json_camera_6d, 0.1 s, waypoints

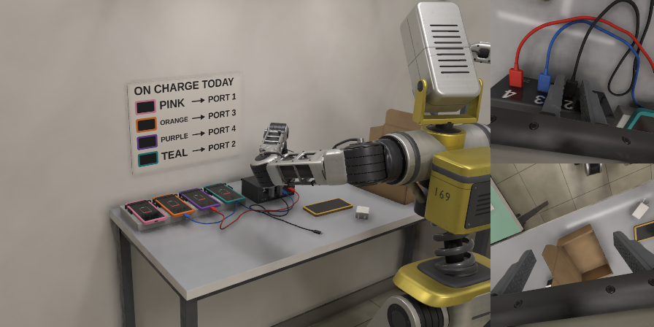R 628 -141 1571, -2 94 33, -91 12 -40, 110. L 102 96 1711, -2 94 33, -84 17 -52, 23. Base. Camera 1518, 2 -94 -33
{"right": {"position": [0.628, -0.141, 1.571], "rotation": [0.418, 0.310, -0.854, -0.908, 0.123, -0.400], "gripper": 0.110}, "left": {"position": [0.102, 0.096, 1.711], "rotation": [0.547, 0.285, -0.787, -0.837, 0.167, -0.521], "gripper": 0.023}, "base": [0.000, 0.000, 0.000]}

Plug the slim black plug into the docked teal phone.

{"right": {"position": [0.628, -0.141, 1.570], "rotation": [0.418, 0.310, -0.854, -0.908, 0.124, -0.399], "gripper": 0.110}, "left": {"position": [0.104, 0.074, 1.700], "rotation": [0.401, 0.310, -0.862, -0.916, 0.117, -0.384], "gripper": 0.023}, "base": [0.000, 0.000, -0.001]}
